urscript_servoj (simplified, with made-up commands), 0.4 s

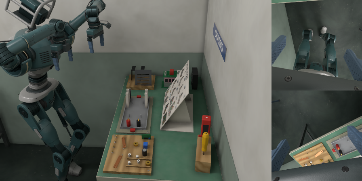R joints 127 42 -92 118 -55 97 -103, 324 -137 399, 0 0 -100, 0 100 0, 110. L joints 129 28 -101 98 -55 94 -112, 398 89 413, 0 0 -100, 0 -100 0, 110. Torso joints 452. Base. Camera 1213 -1185 995, -36 78 -51, 92 39 -4
right: servoj([2.2230, 0.7380, -1.6096, 2.0570, -0.9554, 1.6918, -1.7923])
right: rq_move(0)
left: servoj([2.2560, 0.4955, -1.7552, 1.7132, -0.9606, 1.6438, -1.9577])
left: rq_move(0)
set_torso([0.452])
set_base([0.000, 0.000, 0.0000])

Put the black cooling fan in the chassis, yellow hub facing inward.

right: servoj([2.2215, 0.7397, -1.6105, 2.0553, -0.9560, 1.6929, -1.7954])
left: servoj([2.2548, 0.4922, -1.7554, 1.7091, -0.9600, 1.6444, -1.9588])
set_base([0.101, 0.045, -0.1666])
